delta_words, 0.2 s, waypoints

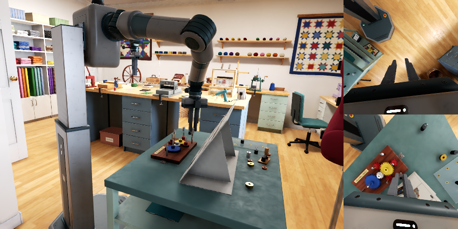R 126 341 1092, 0 100 0, 96 0 28, 16. L -288 103 1714, 0 100 0, -46 0 89, 31. Base. Camera 442, 1 24 97, 100 -4 0

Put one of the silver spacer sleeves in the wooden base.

R down 4 close 16 L right 0 B500500500
